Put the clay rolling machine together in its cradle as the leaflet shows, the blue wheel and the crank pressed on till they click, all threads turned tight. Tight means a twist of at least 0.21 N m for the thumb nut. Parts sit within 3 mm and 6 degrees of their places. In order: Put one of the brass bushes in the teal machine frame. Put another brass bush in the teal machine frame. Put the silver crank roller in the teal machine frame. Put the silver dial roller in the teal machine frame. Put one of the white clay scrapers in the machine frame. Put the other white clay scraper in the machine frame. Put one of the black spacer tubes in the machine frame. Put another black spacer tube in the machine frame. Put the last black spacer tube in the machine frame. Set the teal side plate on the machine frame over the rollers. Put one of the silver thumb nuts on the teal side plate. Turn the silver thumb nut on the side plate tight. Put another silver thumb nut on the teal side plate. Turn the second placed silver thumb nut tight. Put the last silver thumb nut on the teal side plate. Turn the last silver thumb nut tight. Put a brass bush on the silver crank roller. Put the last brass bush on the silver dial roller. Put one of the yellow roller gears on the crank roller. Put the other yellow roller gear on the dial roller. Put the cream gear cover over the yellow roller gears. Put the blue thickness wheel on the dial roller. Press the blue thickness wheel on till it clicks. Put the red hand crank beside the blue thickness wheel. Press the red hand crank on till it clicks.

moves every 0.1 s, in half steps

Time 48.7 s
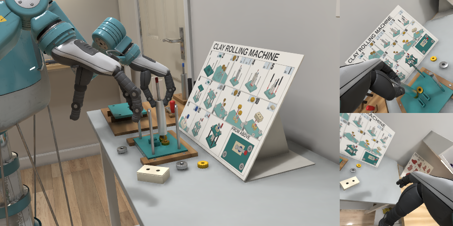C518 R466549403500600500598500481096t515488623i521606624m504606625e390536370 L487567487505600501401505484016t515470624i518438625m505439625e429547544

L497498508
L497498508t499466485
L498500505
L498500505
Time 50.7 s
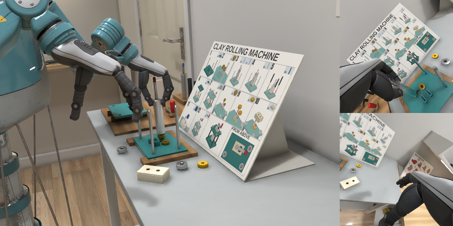C518 R466549403500600500598500481096t515488623i521606624m504606625e390536370 L486568491505600501401505484017t509471624i519440625m506438625e427547547

hold
L500502500t508465485i500520491m499515493
Lt509465485i498515493
L500500500
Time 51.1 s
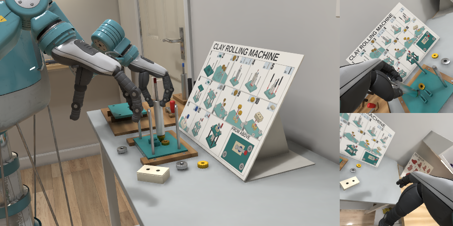C518 R466549403500600500598500481096t515488623i521606624m504606625e390536370 L486569491505600501401505484015t508470624i525443624m507438625e427548547

hold
Lt511465486i496513495m498517492
hold
hold
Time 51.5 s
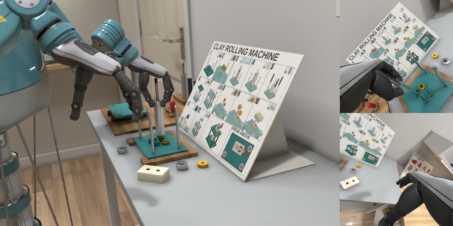C518 R466549403500600500598500481096t515488623i521606624m504606625e390536370 L486569491505600501401505484015t511469624i525441625m507437626e427548547

Lt510466485i496515493
L501498497
L502498495
L502500495
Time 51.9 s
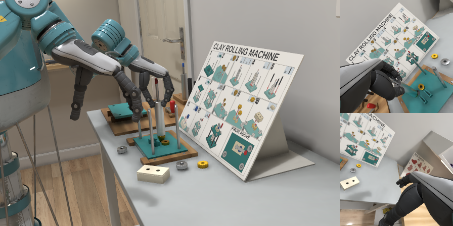C518 R466549403500600500598500481096t515488623i521606624m504606625e390536370 L486569490505600501401505484015t515469624i525439625m507438625e427547546

L502500495
L502498495i496518493
L502498495
L502500495
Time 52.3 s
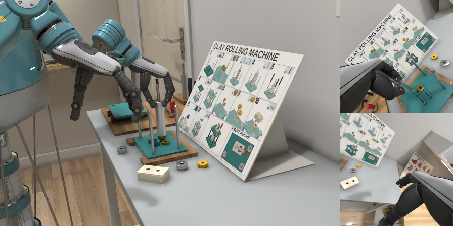C518 R466549403500600500598500481096t515488623i521606624m504606625e390536370 L487569489505600501401505484016t515469624i524439625m506438625e427547545

L502500495
hold
hold
hold
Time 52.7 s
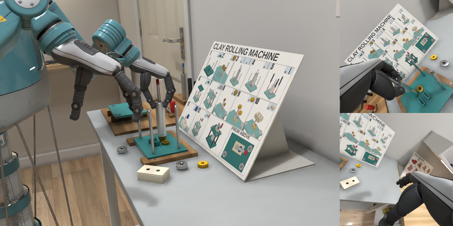C518 R466549403500600500598500481096t515488623i521606624m504606625e390536370 L487569488505600501401505484016t516469624i524439625m506438625e428547545

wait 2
L499498498
hold
L501500497
L501500497
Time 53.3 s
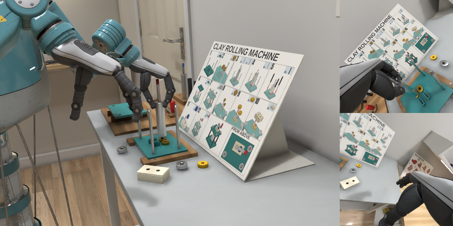C518 R466549403500600500598500481096t515488623i521606624m504606625e390536370 L487569488505600501401505484016t516469624i524439625m506438625e428547544

L499500498
L500502500
L500504500
L500504500
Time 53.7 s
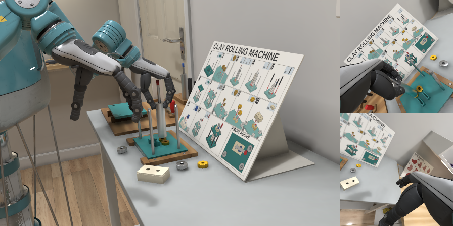C518 R466549403500600500598500481096t515488623i521606624m504606625e390536370 L487569488505600501401505484016t516469624i524439625m506438625e428547544

L498504501
L499504503
L499504503
L501504502
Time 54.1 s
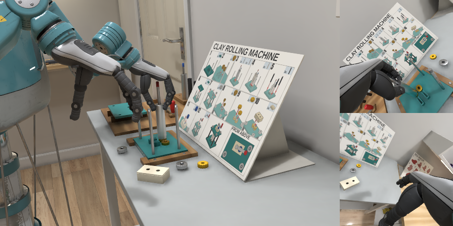C518 R466549403500600500598500481096t515488623i521606624m504606625e390536370 L487570488505600501401505484016t516469624i524439625m506438625e427548545

hold
L500500500
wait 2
L500500500
hold
Lt504467485i497519492m499516491
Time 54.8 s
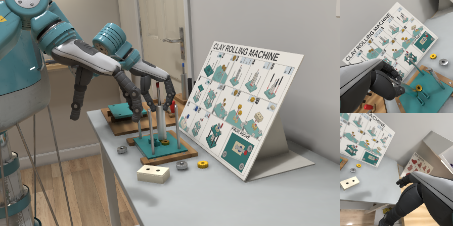C518 R466549403500600500598500481096t515488623i521606624m504606625e390536370 L487571488505600501401505484016t516469624i524439625m506438625e427548545

hold
hold
Lt502481494i497510497m499509496
Lt500498500i499500500m500501500
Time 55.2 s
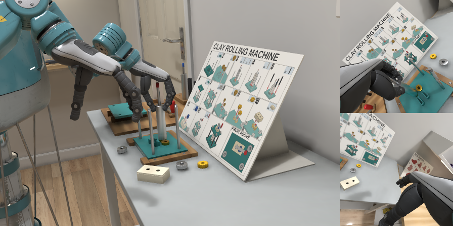C518 R466549403500600500598500481096t515488623i521606624m504606625e390536370 L487571488505600501401505484016t516470624i526439625m506438625e427548545

L500500500t500501500i499499500m500499500
Lt500501500i499498500m500499500
Lt500501500i499498500m500498500
Lt500502500i500497500m500498500
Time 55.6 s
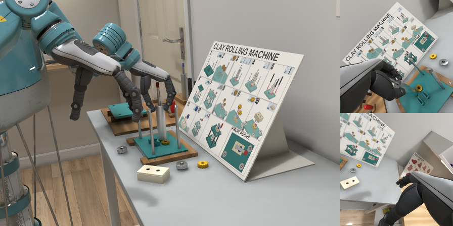C518 R466549403500600500598500481096t515488623i521606624m504606625e390536370 L487571488505600501401505484021t515472625i525437625m506436625e427548545

Lt500507500i500492500m500492500
Lt500510500i499488500m500488500
Li499491500m500491500
Lt500504500
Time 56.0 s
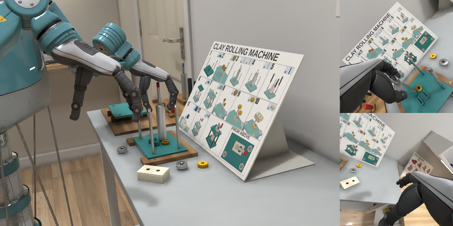C518 R466549403500600500598500481096t515488623i521606624m504606625e390536370 L487571488505600501401505484040t515481625i524426626m506425626e427548545

hold
hold
L500492500
L500472500
L500448500
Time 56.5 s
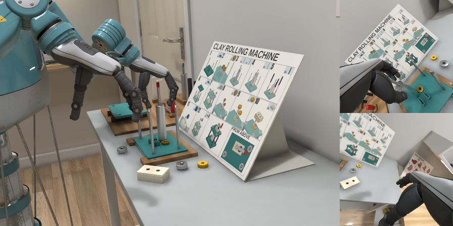C518 R466549403500600500598500481096t515488623i521606624m504606625e390536370 L487567488505600501401505484043t515482625i524425625m506424626e428547544

L500426500e533482485
L501418504e538478487
L503420514e535478491
L507432529500502500500e496504467
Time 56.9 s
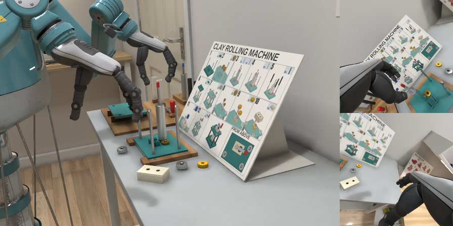C518 R466549403500600500598500481096t515488623i521606624m504606625e390535370 L487550490505600501401505484043t515482625i524425625m506424626e435543542

L513464561501504502500e471520492
L516494592
L521504605501504502500
L521506605
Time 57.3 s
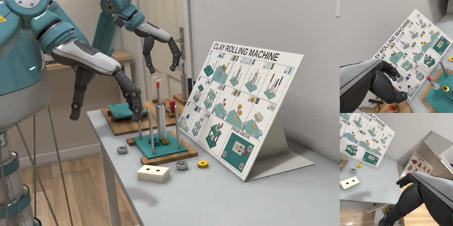C518 R466549403500600500598500481096t515488623i521606624m504606625e390535370 L491547510504600501401504487043t515482625i524425625m506424626e429546548

L522506601500504500500
L521504599500506500500
L520504602501506502500
L521504604501504502500
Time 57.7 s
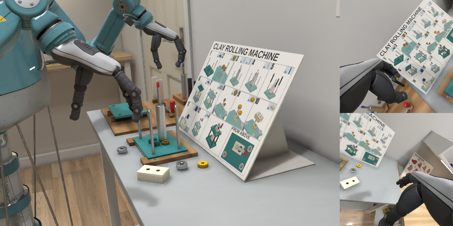C518 R466549403500600500598500481096t515488623i521606624m504606625e390535370 L496549532503600501400503491043t515482625i524425625m506424626e424544563

L522504603501504502500
L522506601500504500500
L520506602500504500500
L521504604501504502500
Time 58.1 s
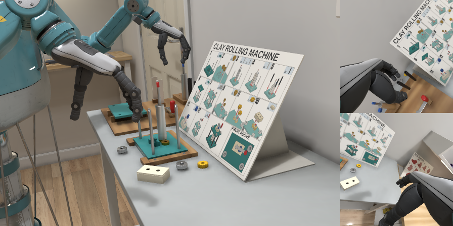C518 R466549403500600500598500481096t515488623i521606624m504606625e390535370 L500550551502600500400502494043t515482625i524425625m506424626e418540575

L521504604501506502500
L522504601
L522504601500504500500
L519504600500504500500
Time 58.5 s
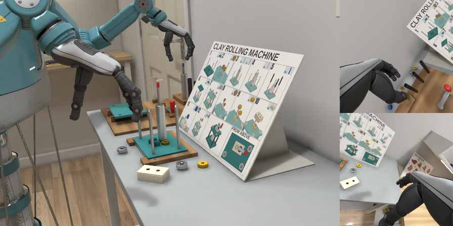C518 R466549403500600500598500481096t515488623i521606624m504606625e390535370 L504550574501600500400501498043t515482625i524425625m506424626e416535584

L519504593500504500500
L516506580501504502500
L511514551
L506522528
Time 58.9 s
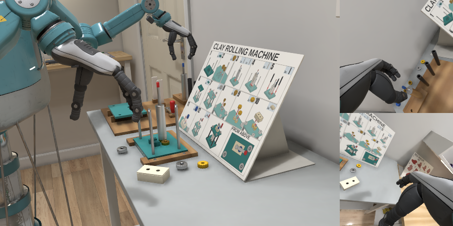C518 R466549403500600500598500481096t515488623i521606624m504606625e390535370 L508553591500600500400500501043t515482625i524425625m506424626e417530588

hold
hold
L500500500
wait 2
L499504498
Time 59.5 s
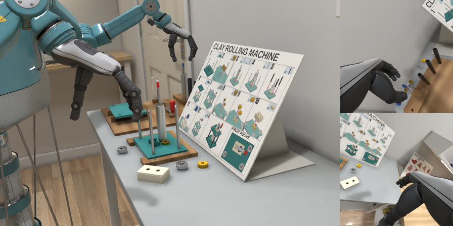C518 R466549403500600500598500481096t515488623i521606624m504606625e390535370 L508554592500600500400500501043t515482625i524425625m506424626e417530588

L501520497
L502540495
L501554497
L500560500500502500500
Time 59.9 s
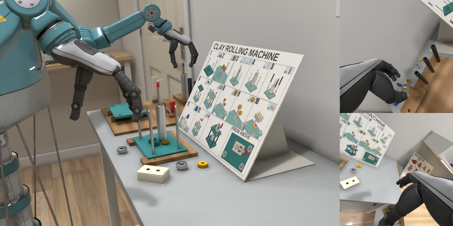C518 R466549403500600500598500481096t515488623i521606624m504606625e390535370 L508562591500600500400500501043t515482625i524425625m506424626e416533586

L500554500
L500542500
L500524500
hold
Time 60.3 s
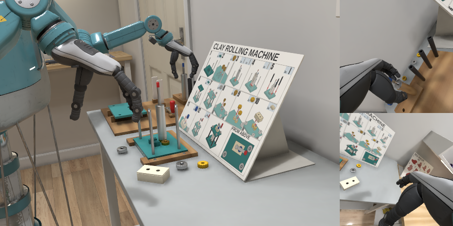C518 R466549403500600500598500481096t515488623i521606624m504606625e390535370 L508570591500600500400500502043t515482625i524425625m506424626e414535584

hold
hold
Lt500493500i500505500m500505500
hold
Lt500493500i500505500m500506500
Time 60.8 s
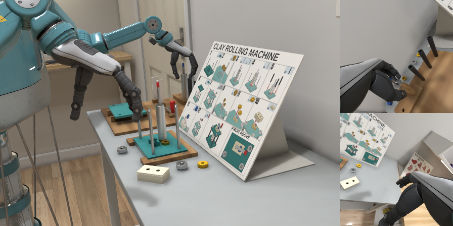C518 R466549403500600500598500481096t515488623i521606624m504606625e390535370 L508571591500600500400500502032t515477625i524429625m506429626e414535584

Lt500494500i500506500m500506500
Lt500495500i500505500m500506500
Lt500495500i500506500m500506500
Lt500495500i500506500m500506500
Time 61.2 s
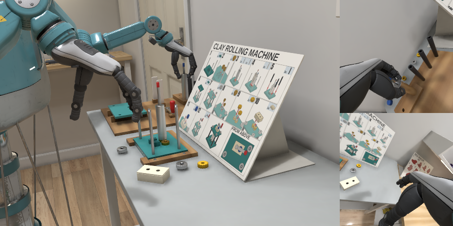C518 R466549403500600500598500481096t515488623i521606624m504606625e390535370 L508571591500600500400500502021t515471625i524435626m506435626e414535584

Lt500499500i500506500m500506500
Lt500493498i499503499m500502499
Lt501482494i498506497m500506496
Lt503473490i498510496m499510495
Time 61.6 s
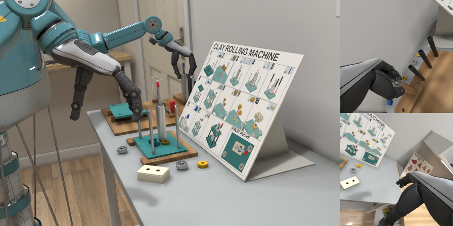C518 R466549403500600500598500481096t515488623i521606624m504606625e390535370 L508571591500600500400500502018t515470625i524437625m507437625e414535584

Lt503473490i498512496m499512495
L500488500i498513495
L500468500m500512494
L499442498
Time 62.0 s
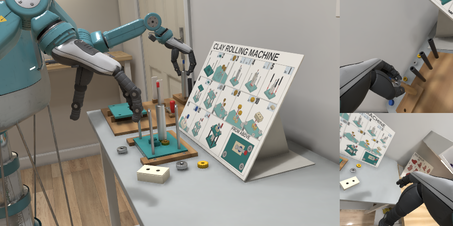C518 R466549403500600500598500481096t515488623i521606624m504606625e390535370 L508566591500600500400500502016t515469624i524437625m507438625e415534585

L499420492i498513496
L496412474500498500500
L491418450500494500500
L487432428500492500500
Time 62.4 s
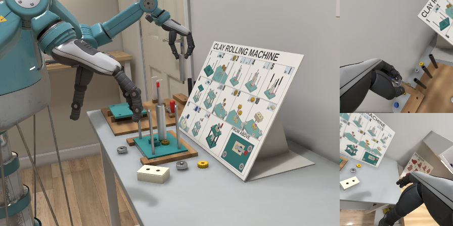C518 R466549403500600500598500481096t515488623i521606624m504606625e390535370 L507549583500600500400500499016t515469624i525437625m507437625e417531588

L485448411500492500500
L482460404498492501500
L482462402498492501500
L484462403500490500500e539510463
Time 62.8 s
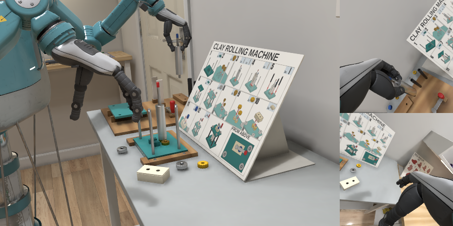C518 R466549403500600500598500481096t515488623i521606624m504606625e390535370 L503541565500600500400500493016t515469624i525437625m507437625e422532584

L484462403500490500500
L483462401498492501500
L483462401498492501500
L483462401500492500500e558482461
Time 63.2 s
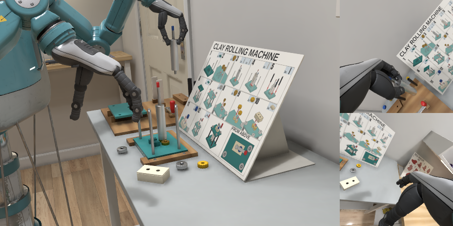C518 R466549403500600500598500481096t515488623i521606624m504606625e390536370 L499532541500600500401500485016t515469624i525437625m507437625e433533574

L485462399500492500500e564448493
L485462401498492501500e571404522
L482462404499492503500e575378523
L481464407499492503500e575372499
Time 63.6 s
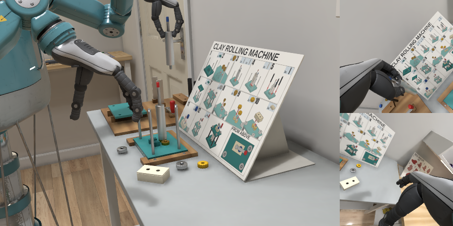C518 R466548403500600500598500481096t515488623i521606624m504606625e390535370 L496524520500600501402501479016t515469624i525437625m507437625e448515574

L482464404498490501500e571378473
L483464401498490501500e564382450
L484464403498490501500e553394432
L482476402498490501500e542416420
